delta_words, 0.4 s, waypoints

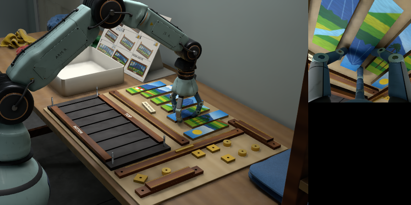R 118 737 1449, -1 100 1, 61 1 -79, 62, tips 0 -41 146, 32 21 146, -31 20 146. Base. Camera 1561, 1 43 90, 100 -2 0

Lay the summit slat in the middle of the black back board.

R up 18 tipaway 0 close 15t500508499i498494500m502493499
